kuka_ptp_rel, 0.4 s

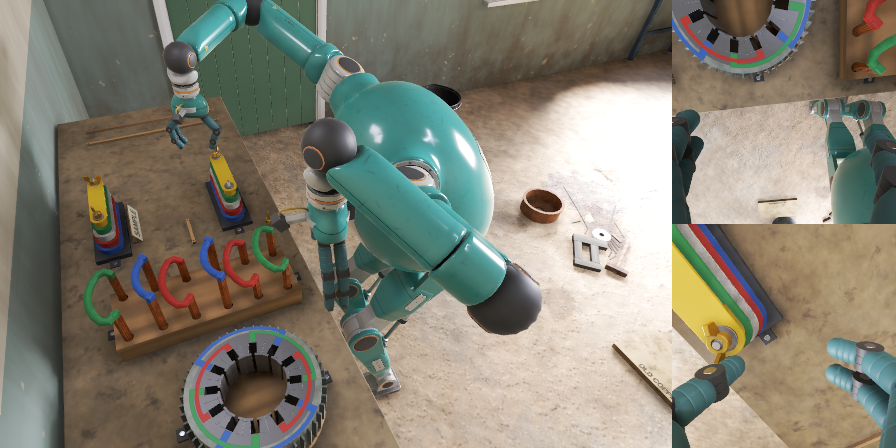R joints 136 82 -98 112 -70 83 -103, 475 -235 139, 0 1 -100, 93 -37 0, 63, tips 0 -39 141, 12 41 143, -12 41 143. L joints 127 121 -56 130 -47 113 -41, 269 357 271, 0 0 -100, 0 -100 0, 126, tips 0 75 145, 12 -74 147, -12 -74 147. Torso joints 372. Base. Camera 391 832 846, -20 -69 -70, -97 25 3

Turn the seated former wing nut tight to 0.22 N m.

R: PTP_REL {A1 1.77, A2 -3.11, A3 -0.33, A4 3.02, A5 0.85, A6 -1.29, A7 -2.99}
R: GRIP(65.6)
R: SET_thumb({thumb_x 0.0, thumb_y -1.0, thumb_z -0.4})
L: PTP_REL {A1 -0.03, A2 -0.01, A3 -0.04, A4 -0.07, A5 -0.06, A6 0.00, A7 -0.08}
